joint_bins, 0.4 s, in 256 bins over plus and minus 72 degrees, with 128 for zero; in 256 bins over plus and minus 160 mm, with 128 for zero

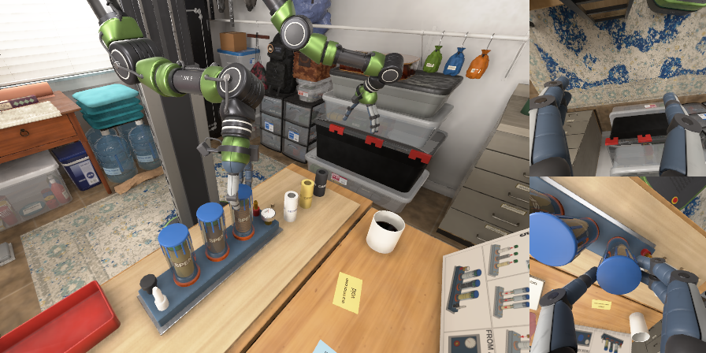R joints -23 24 70 -36 -78 -112, 621 -62 1017, -1 0 -100, -74 67 1, 47, tips 0 -32 145, 12 32 146, -12 33 146. L joints 41 33 46 -26 -110 -43, 442 593 970, 0 0 -100, -100 0 0, 126, tips 0 75 145, 12 -74 147, -12 -74 147. Torso joints 838. Base. Camera 1014 -248 1383, -68 44 -59, 55 84 -1

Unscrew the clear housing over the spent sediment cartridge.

135 120 140 170 155 50 65 128 118 131 128 137 130 128 137 130 128 128 128 128 128 128 255 128 128 128 128 128 128 128 128 128 128 128 128 128
